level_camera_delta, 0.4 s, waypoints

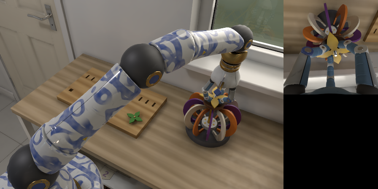R 252 632 657, -3 100 8, -51 -9 85, 27, tips 0 -10 145, 23 13 146, -24 13 145. Base. Camera 816, -1 68 73, 100 2 0

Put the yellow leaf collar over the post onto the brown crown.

R501500498500501500525t500477502i508505501m492506502 B500500500
